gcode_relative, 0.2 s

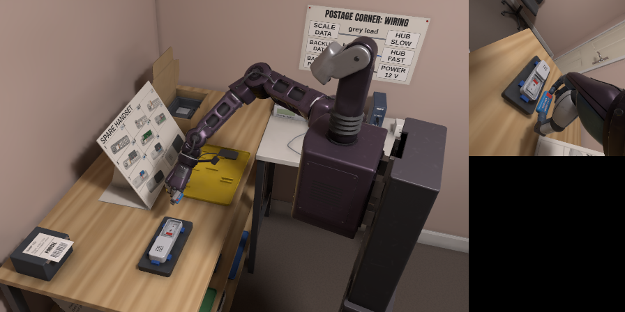R 507 -37 108, 22 4 -97, -11 99 1, 26, tips 13 14 91, 13 66 92, 5 38 53, -8 35 47, -18 35 43. Base. Camera -39 758 1003, 33 -73 -60, -90 -43 4

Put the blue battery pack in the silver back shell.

G91 G1 X-6.9 Y35.0 Z-15.5 A-1.5 B6.6 C2.2 S10.8
